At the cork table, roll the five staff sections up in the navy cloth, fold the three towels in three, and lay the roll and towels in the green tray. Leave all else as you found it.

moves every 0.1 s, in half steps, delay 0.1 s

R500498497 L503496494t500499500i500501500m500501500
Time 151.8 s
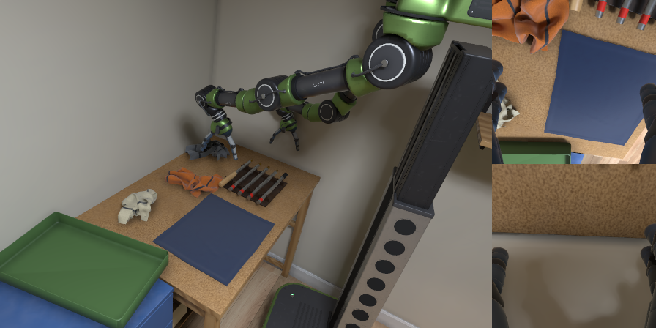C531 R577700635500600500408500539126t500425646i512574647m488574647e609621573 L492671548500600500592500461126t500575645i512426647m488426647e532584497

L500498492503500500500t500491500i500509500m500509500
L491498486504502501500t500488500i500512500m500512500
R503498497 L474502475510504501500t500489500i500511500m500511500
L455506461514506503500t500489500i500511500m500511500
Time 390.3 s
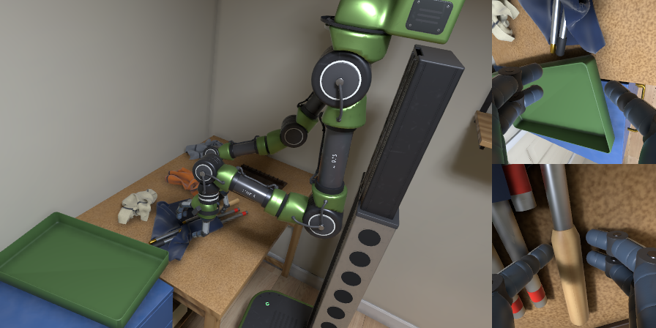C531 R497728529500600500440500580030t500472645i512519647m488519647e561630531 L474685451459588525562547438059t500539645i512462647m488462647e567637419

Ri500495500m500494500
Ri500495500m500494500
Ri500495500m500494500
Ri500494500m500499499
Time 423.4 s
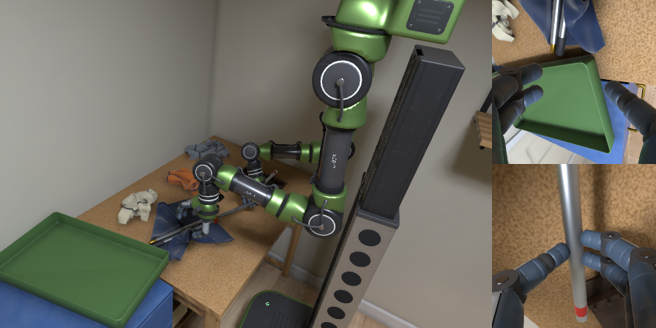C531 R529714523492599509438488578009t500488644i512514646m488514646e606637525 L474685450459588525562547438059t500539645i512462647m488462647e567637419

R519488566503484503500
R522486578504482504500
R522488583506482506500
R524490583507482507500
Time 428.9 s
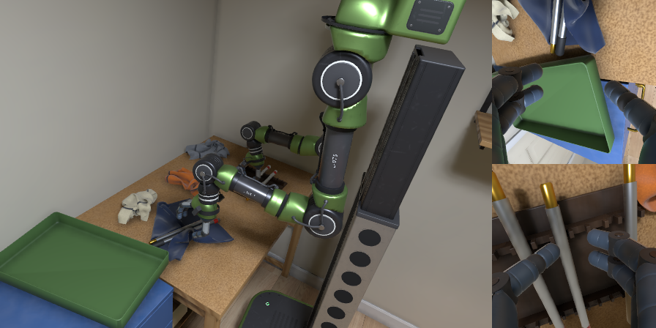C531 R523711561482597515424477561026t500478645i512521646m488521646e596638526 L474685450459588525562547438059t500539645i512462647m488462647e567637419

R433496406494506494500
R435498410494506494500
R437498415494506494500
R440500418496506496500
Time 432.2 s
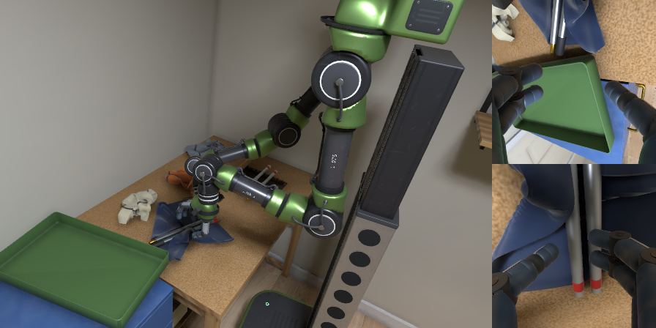C531 R480719492493599508438489577028t500477645i512522646m488522646e549624516 L474685450459588525562547438059t500539645i512462647m488462647e567637419

R508532497503500503500
R503526500501500501500
R501518501
R501510501
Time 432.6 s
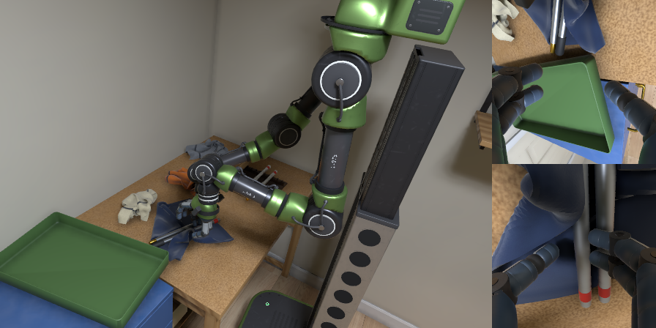C531 R481724492492599511438486577028t500477645i512522646m488522646e548623515 L474685450459588525563547438059t500539645i512462647m488462647e567637419

R503504500
hold
hold
hold
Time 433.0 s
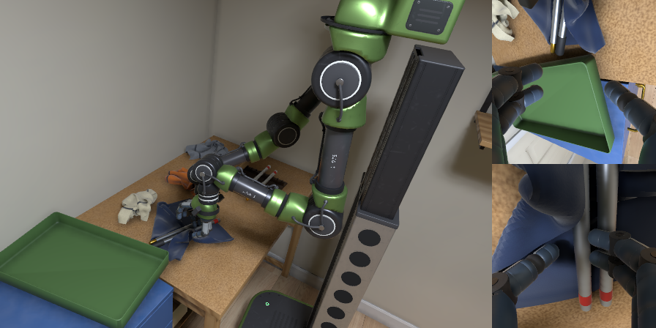C531 R481725492491599511438486577028t500477645i512522646m488522646e547623515 L474685450459588525562547438059t500539645i512462647m488462647e567637419

R500498503t500504500i500501500m500497500
R499498504t500505500m500496500
R500498506m500496500
R500498506t500505500m500496500
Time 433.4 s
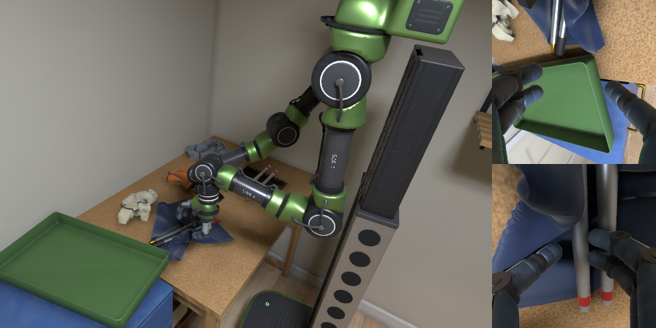C531 R481725492491599511438486577023t500480645i512522646m488520646e547622515 L474685450459588525563547438059t500539645i512462647m488462647e567637419

Rt500505500m500496500
Rt500505500m500496500
Rt500505500m500496500
Rt500505500m500496500
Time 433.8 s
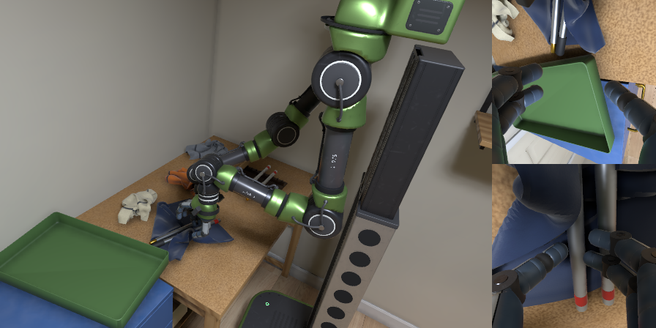C531 R480725493491599511438486577016t500486645i512522646m488515646e547622515 L474685450459588525562547438059t500539645i512462647m488462647e567637419

Rt500505500m500501500
Rt500502499i500499500m500498499
Rt500504498i500497499m500495498
Rt500502498m500494498
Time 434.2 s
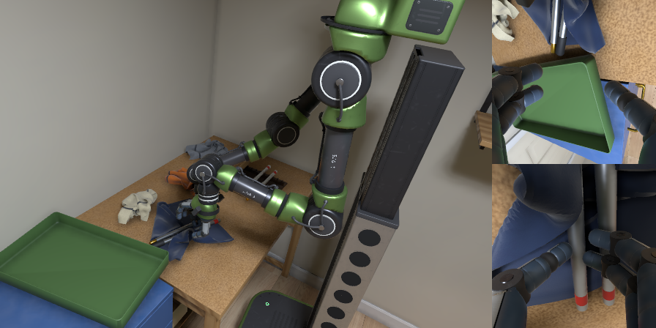C531 R480725493491599511438486577011t500490645i512522646m488515647e547622515 L474685450459588525563547438059t500539645i512462647m488462647e567637419

Rt500503499i500496500m500494499
Rm500495499
hold
Rt500503499
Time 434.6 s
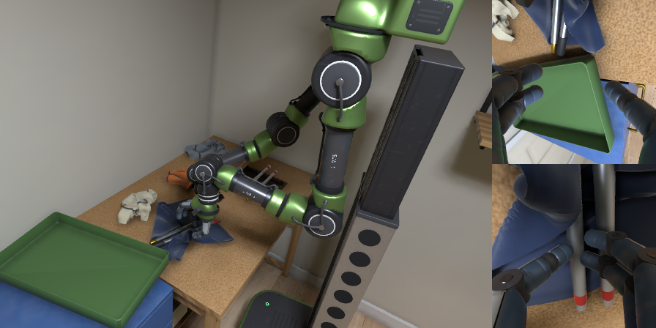C531 R480725493491599511438486577007t500491644i512518646m488512646e547622515 L474685450459588525563547438059t500539645i512462647m488462647e567637419

Rm500495499
hold
hold
Ri500499499m500495498
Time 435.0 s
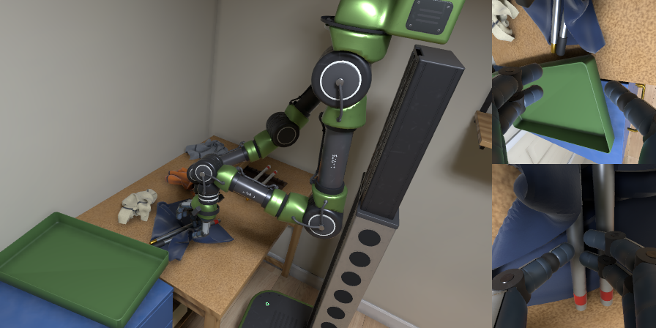C531 R480725493491599511438486577006t500492644i512518646m488512646e547622515 L474685450459588525563547438059t500539645i512462647m488462647e567637419

Rt500502500i500499500m500497499
Rt500501500i500500501m500499500
Rt500499500i500502500m500502500
Rt500497500i500504500m500503500
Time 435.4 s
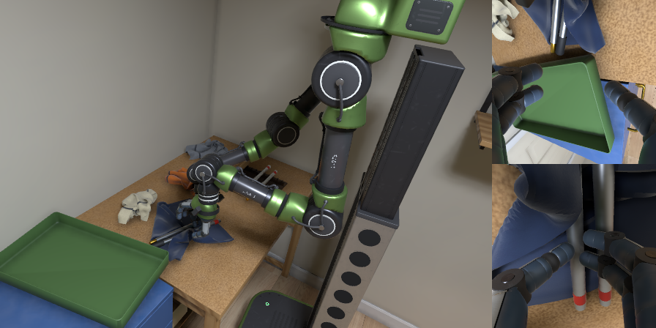C531 R480725493491599511438486577006t500492645i512517646m488512647e547622515 L474685450459588525562547438059t500539645i512462647m488462647e567637419

Rt500495500i500505500m500504500
Ri500503500
Ri500501500m500503500
Ri500499500
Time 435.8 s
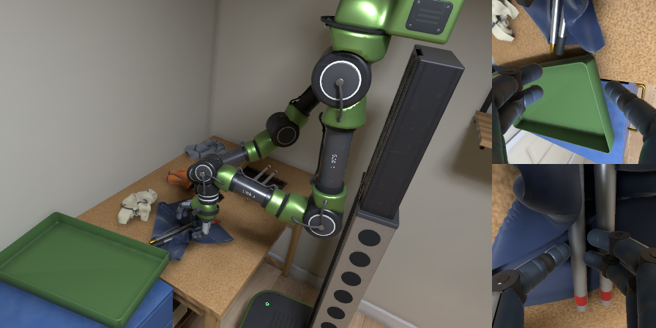C531 R480725493491599511438486577014t500487645i512521646m488516647e547622515 L474685450459588525563547438059t500539645i512462647m488462647e567637419

R501502501
R501506501
R500508500
Rm500499500
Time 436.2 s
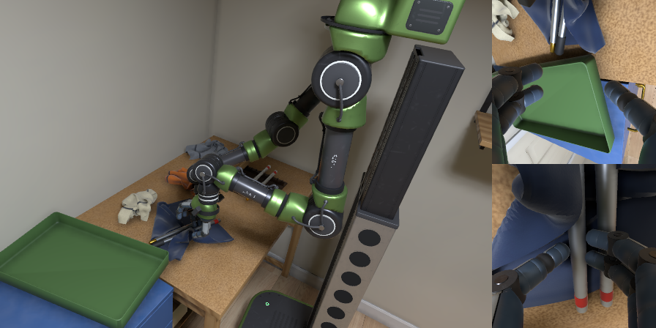C531 R480726493491599511438486577015t500487645i512520646m488518647e546622515 L474685450459588525562547438059t500539645i512462647m488462647e567637419

Ri500501500
hold
hold
hold
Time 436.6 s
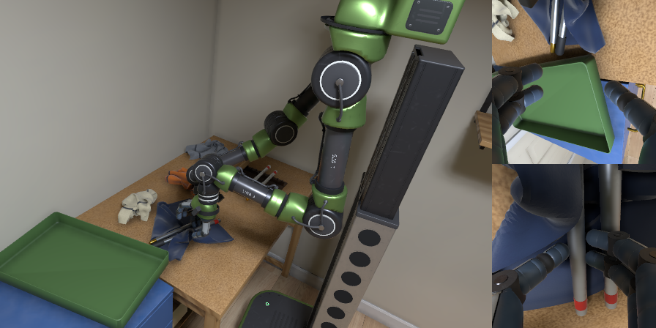C531 R480727492491599511438486577015t500487645i512520646m488518647e545621515 L474685450459588525563547438059t500539645i512462647m488462647e567637419

Rt500503501i500497501
hold
Rt500498501i500497501
Rt500501500i500499500
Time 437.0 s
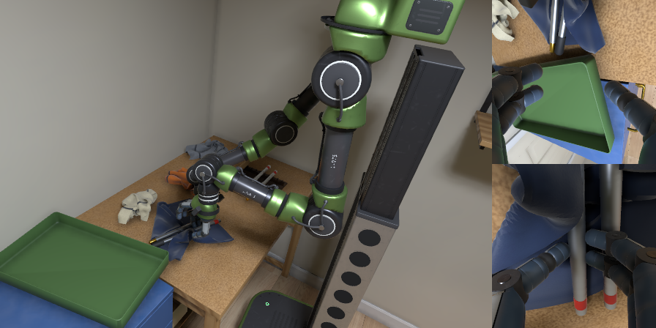C531 R480727492491599511438486577013t500488646i512519647m488518647e545621515 L474685450459588525563547438059t500539645i512462647m488462647e567637419

Rt500508497i500495498m500494498
Rt500514494i500491497m500490497
Rt500516493i500489496m500488496
Rm500488496
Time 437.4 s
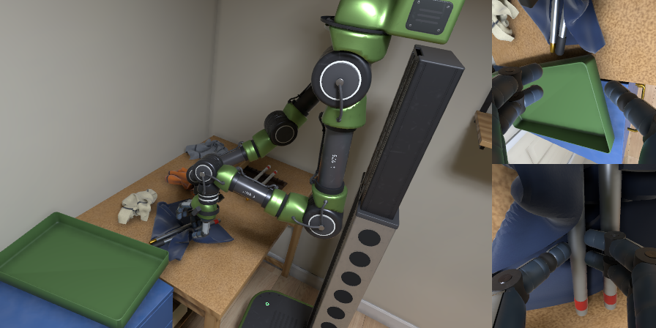C531 R480727492491599511438486577011t500489645i512518646m488517646e545621515 L474685450459588525563547438059t500539645i512462647m488462647e567637419

hold
hold
R506496506t500516492i500487495m500486495
R513494510t500519490i500485494m500484494
R523492517m500483494
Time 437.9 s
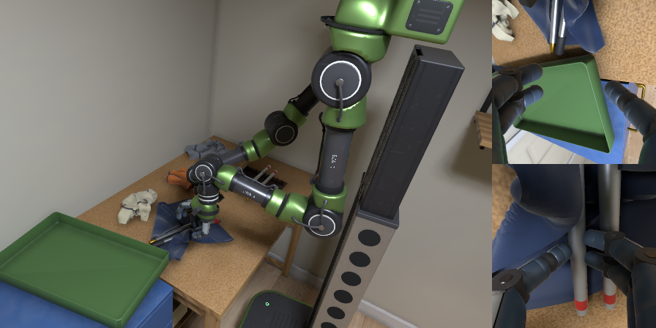C531 R480726493491599511438486577010t500490645i512517646m488517646e545621515 L474685450459588525563547438059t500539645i512462647m488462647e567637419

R531488525
R543484534i500484494
R550482538
R553480541
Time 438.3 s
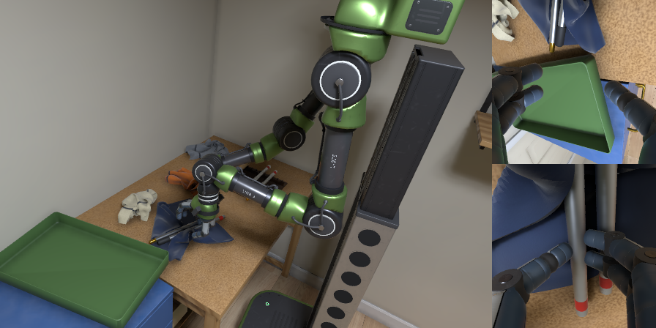C531 R487724498491599511438486577009t500490644i512517646m488517646e558629519 L474685450459588525562547438059t500539645i512462647m488462647e567637419

R554482542500498500500
R554484542
R554484542
R553484541
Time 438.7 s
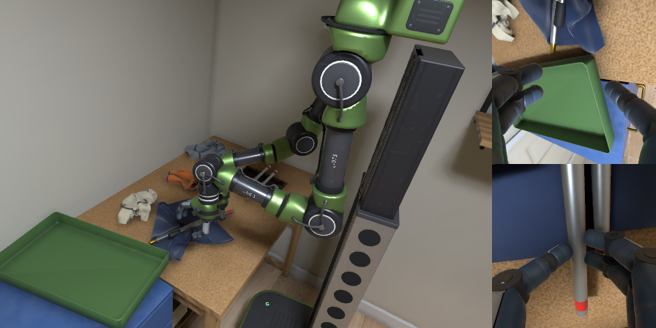C531 R495722504491599510438486577009t500490644i512517646m488517646e567633522 L474685450459588525562547438059t500539645i512462647m488462647e567637419

R553486541
R554488542500498500500
R554488542
R551490539
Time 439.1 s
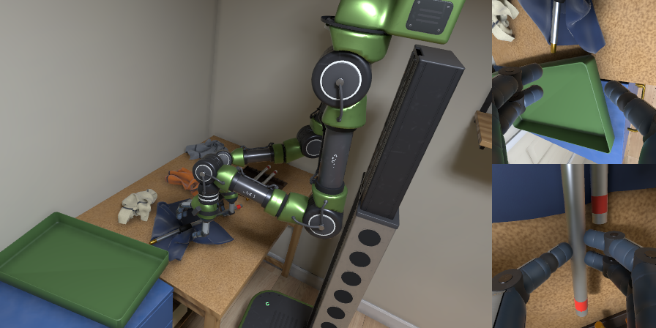C531 R503719511491599510437487577009t500490644i512517646m488517646e578636524 L474685450459588525562547438059t500539645i512462647m488462647e567637419

R545490534
R534494525
R523496517
R511498508
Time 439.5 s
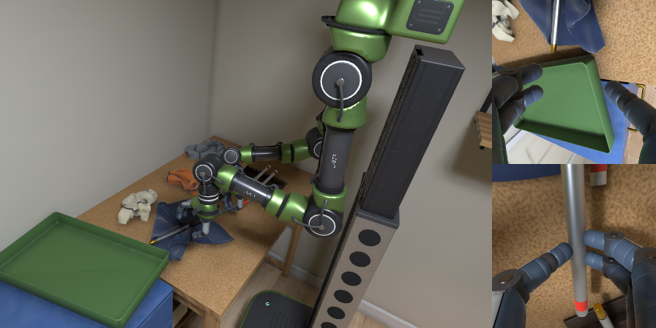C531 R511718517491599510437487576009t500490644i512517646m488517646e587637525 L474685450459588525562547438059t500539645i512462647m488462647e567637419

hold
hold
hold
hold
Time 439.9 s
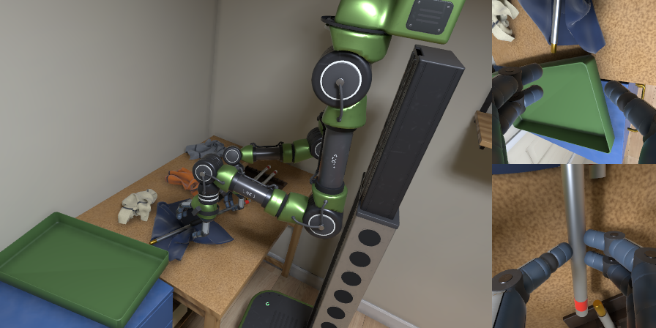C531 R511718518491599510437487576009t500490644i512517646m488517646e588637526 L474685450459588525563547438059t500539645i512462647m488462647e567637419

R507492501501498501500
R513484504503496503500
R523472511504492504500
R533464518504490504500
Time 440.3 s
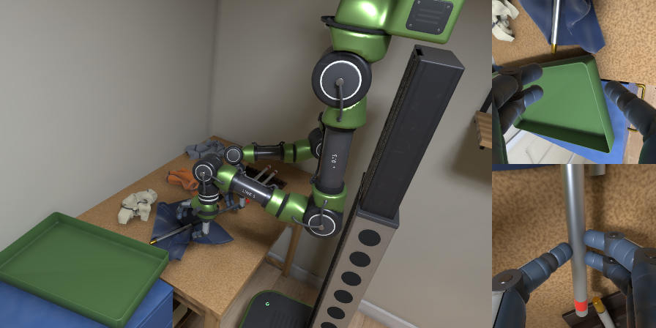C531 R512716518490599511436485575009t500490644i512517646m488517646e590637526 L474685450459588525563547438059t500539645i512462647m488462647e567637419

R544468529504488504500
R550476541503486503500
R554486553501486501500
R555490561501486501500
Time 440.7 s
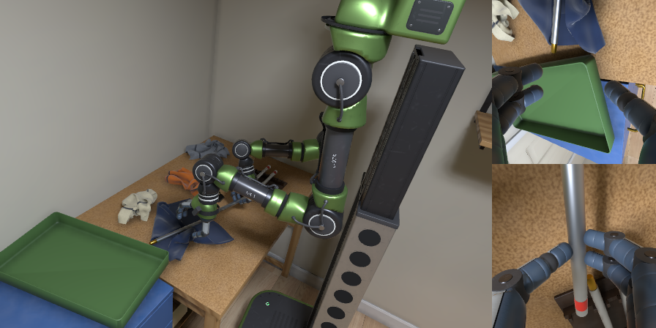C531 R519711523487598512431482570009t500490644i512517646m488516646e598638526 L474685450459588525562547438059t500539645i512462647m488462647e567637419

R558492569503488500500
R558492572503488500500
R561494575503488503500
R563496573503488506500
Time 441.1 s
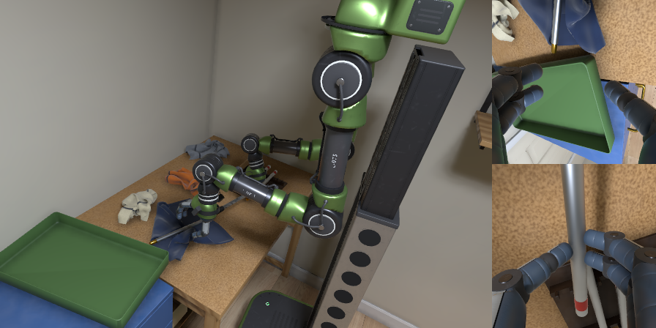C531 R529710535486598512426482564009t500490644i512517646m488516646e606637524 L474685450459588525563547438059t500539645i512462647m488462647e567637420

R563496573504488507500
R561498572506488506500
R565498570506490503500
R568500570504492501500
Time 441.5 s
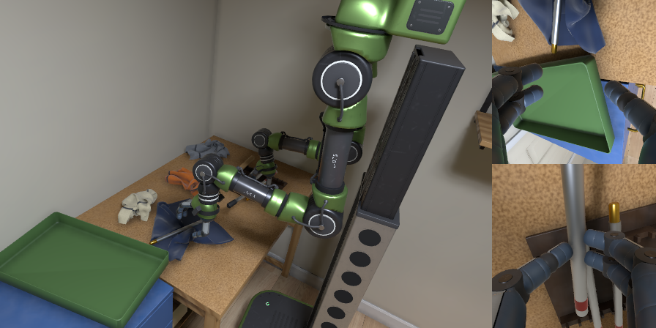C531 R539710548481598512422478558009t500490644i512517646m488516646e613636519 L474685450459588525562547438059t500539645i512462647m488462647e567637420

R570502572504494499500
R574504573503496497500
R574506573501496496500
R574508573500496494500
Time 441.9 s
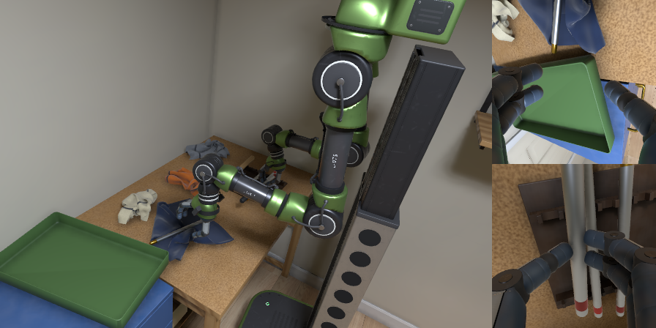C531 R551710560481597512420478555009t500490644i512517646m488516646e615635513 L474685450459588525562547438059t500539645i512462647m488462647e567637420

R568510568499494493500
R560510565497496492500
R550512558497496492500
R540516551496496493500
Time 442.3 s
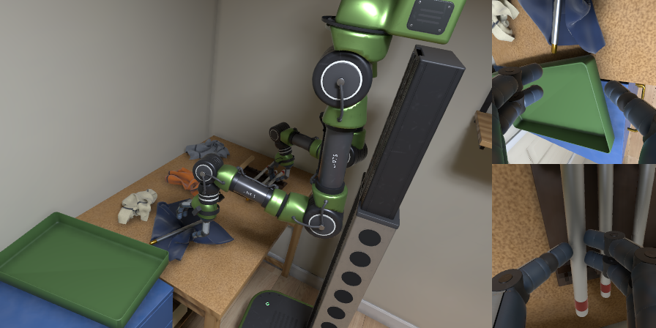C531 R564712573485598509417482553009t500490644i512517646m488516646e609636510 L474685450459588525562547438059t500539645i512462647m488462647e567637420

R527530538
R516540527499498496500
R510540516499500496500t500518491m500483493
R504532510
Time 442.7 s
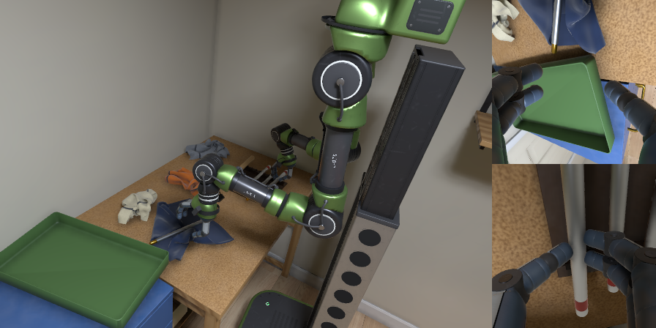C531 R567718578487599507416485552009t500490644i512517646m488516646e605637514 L474685451459588525562547438059t500539645i512462647m488462647e567637420

R503520503
R501508501
hold
hold
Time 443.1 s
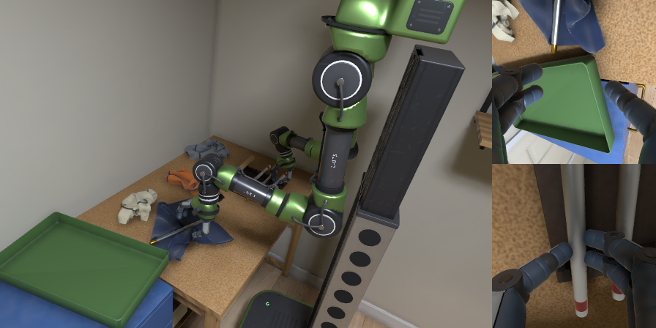C531 R567721579488599507416486552009t500490644i512517646m488516646e604637515 L474685451459588525562547438059t500539645i512462647m488462647e567637420

Rt500514494i500488496m500487495
Rt500505498i500496499m500495499
Rt500499500i500501500m500501500
Rt500498500i500502500m500502500
Rt500497500i500503500m500503500
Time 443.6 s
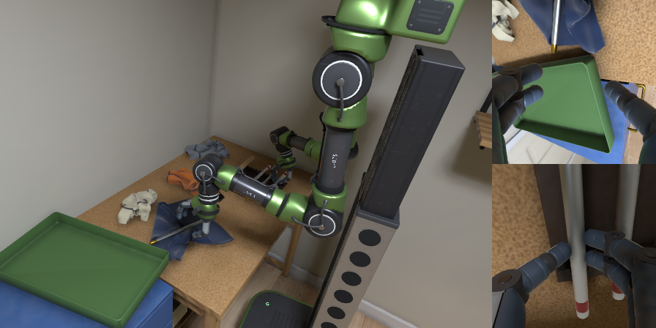C531 R567721579488599507416486552012t500489645i512518646m488518647e604637515 L474685451459588525562547438059t500539645i512462647m488462647e567637420

Rt500493500i500505500m500505500
R501500499t500491500i500503500m500503500
Ri500501500m500501500
Rt500495500i500499500
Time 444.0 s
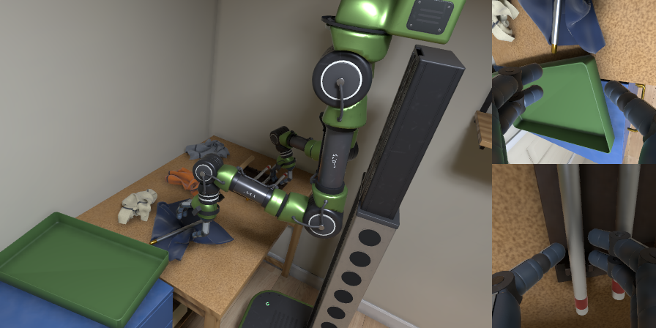C531 R567721579488599507416486552024t500480645i512522647m488521647e604637515 L474685450459588525562547438059t500539645i512462647m488462647e567637419

hold
hold
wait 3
R501488499
R501478499
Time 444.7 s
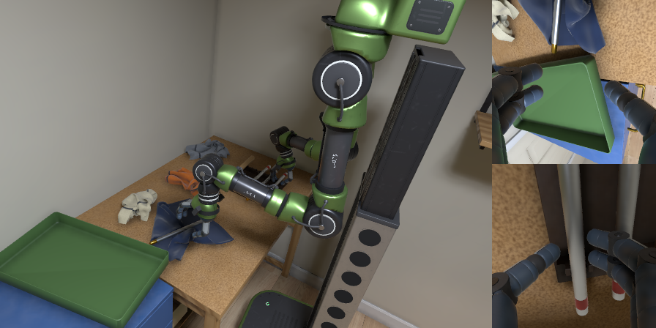C531 R567720579488599507416486552026t500478645i512521646m488521647e604637515 L474685451459588525562547438059t500539645i512462647m488462647e567637419

R500460497503500500500
R499452493504500501500
R493458484504502504500
R484472476504504504500
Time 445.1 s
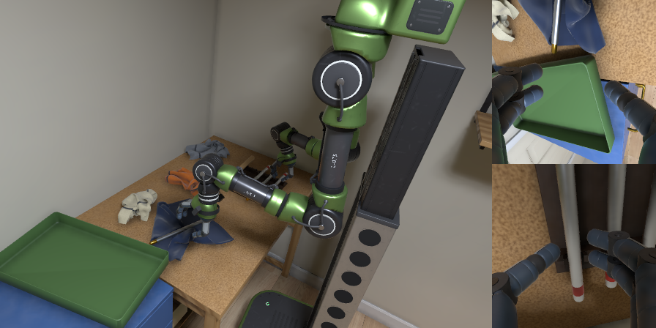C531 R567714578488599509416485552026t500478645i512521646m488521647e605636513 L474685451459588525562547438059t500539645i512462647m488462647e567637419

R472486466504506504500
R459492456504506507500
R446494447504506507500
R435494441503506508500
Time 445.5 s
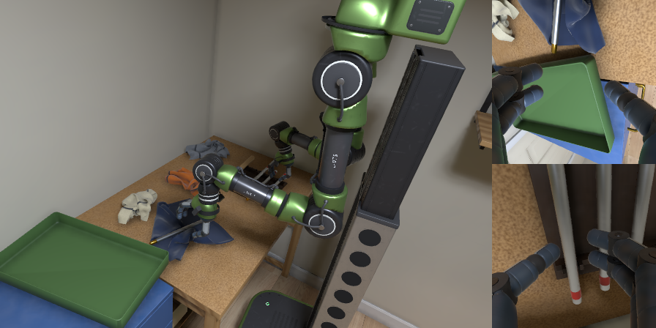C531 R562712573485598512418481554026t500478645i512521646m488521647e609636511 L474685450459588525562547438059t500539645i512462647m488462647e567637419

R425494434501508507500
R419494428499508507500
R413496423497508506500
R411496420496508504500
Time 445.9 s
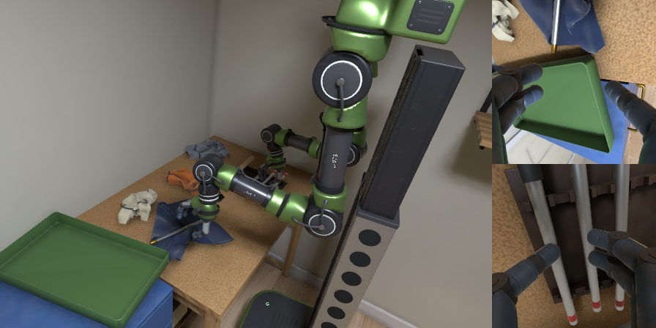C531 R548711561483597514422478558026t500478645i512521646m488521647e613636513 L474685450459588525562547438059t500539645i512462647m488462647e567637419

R408498420496508501500
R406498421496508499500
R406498421494506497500
R411498423496506496500
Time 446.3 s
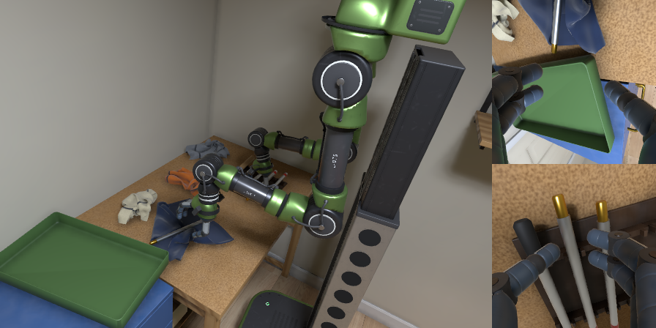C531 R531710546484598514425479562026t500478645i512521646m488521647e607637522 L474685450459588525562547438059t500539645i512462647m488462647e567637419

R418498427497506497500
R423498430499506499500
R426500432499506501500
R428502434499506501500
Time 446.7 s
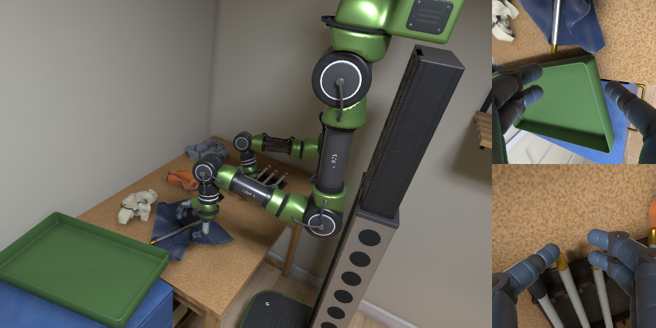C531 R517710534486598514427480565026t500478645i512521646m488521647e596638526 L474685450459588525563547438059t500539645i512462647m488462647e567637419

R429504435499506501500
R428504437499506501500
R429506435500506503500
R430508437500506503500
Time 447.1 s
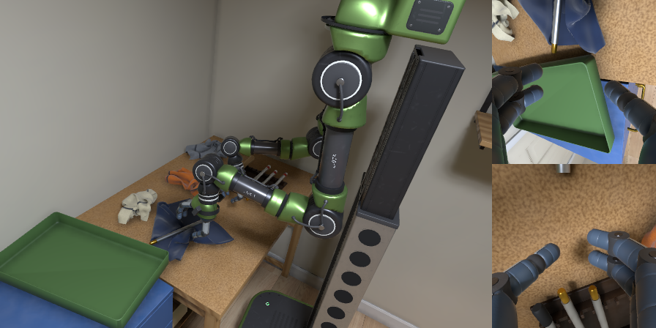C531 R504711523486598514429480568026t500478645i512521646m488521647e584637526 L474685450459588525563547438059t500539645i512462647m488462647e567637419

R432510435500506503500
R430510437500506503500
R429510435500508503500
R429512435
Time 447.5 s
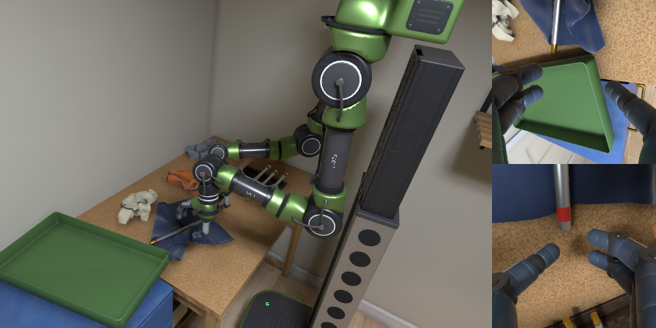C531 R493713514486598516432479570026t500478645i512521646m488521647e575635524 L474685450459588525563547438059t500539645i512462647m488462647e567637419

R430514437499508501500
R433514437499506501500
R437512441500506503500
R445510448501506501500
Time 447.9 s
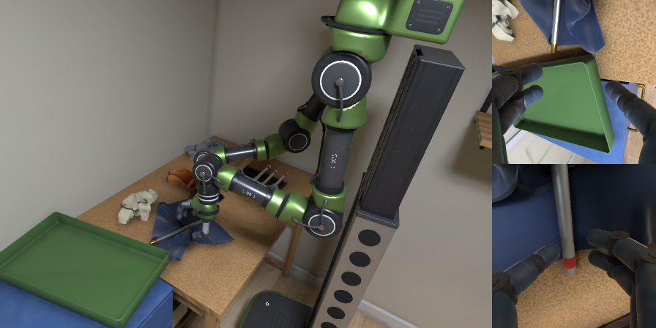C531 R481716503486598516435478573026t500478645i512521646m488521647e560630520 L474685450459588525563547438059t500539645i512462647m488462647e567637419

R459508462
R474506475
R487502487
R497500494499500501500
